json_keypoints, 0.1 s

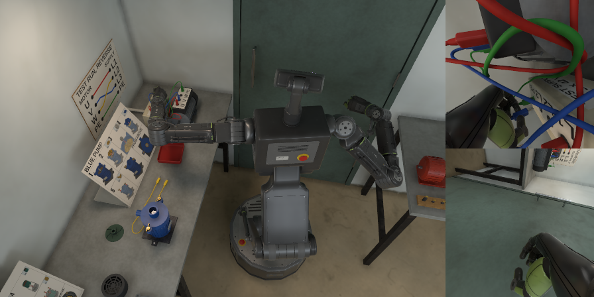R 360 -422 966, 82 -31 -48, 35 94 0, 8, tips 17 31 106, 18 64 108, 7 43 74, -10 41 66, -22 39 59. L 511 644 935, 55 67 -50, -78 62 -3, 0, tips 19 -37 106, 18 -59 108, 6 -45 63, -10 -43 56, -22 -42 50. Base. Camera -849 276 2220, 61 0 -80, -4 -100 -3
{"right": {"points": [261.3, -385.2, 1022.9, 355.4, -435.2, 966.0, 365.0, -409.2, 965.9], "thumb": [16.9, 30.6, 106.0], "index": [17.6, 63.6, 107.8], "middle": [6.6, 43.1, 73.7], "ring": [-10.0, 40.7, 65.5], "little": [-21.6, 38.7, 59.5]}, "left": {"points": [444.8, 564.0, 995.3, 502.8, 650.4, 934.8, 518.7, 637.8, 935.4], "thumb": [19.3, -36.9, 105.7], "index": [18.2, -59.0, 107.6], "middle": [6.3, -45.3, 62.9], "ring": [-10.2, -42.7, 55.6], "little": [-21.9, -41.5, 50.5]}, "base": [0.0, 0.0, 0.000]}

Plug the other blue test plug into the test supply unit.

{"right": {"points": [261.1, -385.3, 1023.1, 355.1, -435.3, 966.2, 364.9, -409.1, 966.0], "thumb": [17.0, 31.0, 105.9], "index": [17.4, 63.5, 107.8], "middle": [6.6, 43.3, 73.4], "ring": [-10.0, 40.7, 64.7], "little": [-21.4, 38.6, 59.6]}, "left": {"points": [444.3, 564.4, 993.8, 502.7, 651.1, 933.9, 518.3, 638.7, 934.5], "thumb": [20.4, -54.9, 94.2], "index": [22.3, -41.1, 96.0], "middle": [6.3, -44.9, 62.8], "ring": [-10.3, -43.0, 55.5], "little": [-21.1, -41.5, 51.2]}}
